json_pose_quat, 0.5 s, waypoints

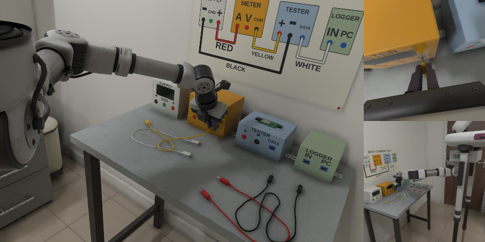R 892 164 53, 49 9 -87, 17 -99 0, 11. Base. Camera 202 -355 500, 64 62 -46, 72 -68 9
{"arm": {"position": [0.892, 0.164, 0.053], "rotation": [0.023, -0.963, -0.082, -0.257], "gripper": 0.011}, "base": [0.000, 0.000, 0.000]}

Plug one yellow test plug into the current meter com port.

{"arm": {"position": [0.905, 0.166, 0.053], "rotation": [0.024, -0.961, -0.089, -0.259], "gripper": 0.000}}
